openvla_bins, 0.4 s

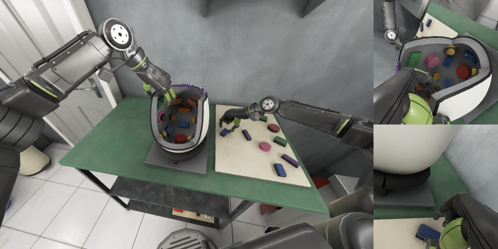R 199 18 639, -21 74 63, -73 -55 40, 22, tips 15 21 124, 15 73 126, 7 43 74, -10 40 66, -22 39 60. L -104 -95 478, -12 39 91, -95 -32 1, 47, tips 17 -14 125, 24 -76 125, 6 -76 125, -10 -40 66, -21 -39 59. Base. Camera 502, 0 -73 -68

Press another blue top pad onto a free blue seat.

128 136 136 128 127 127 58 128 128 128 128 128 128 128 128 128 128 128 128 128 128 128 130 123 117 128 128 128 79 127 127 127 128 128 128 128 128 128 128 128 128 128 128 128 128 128 128
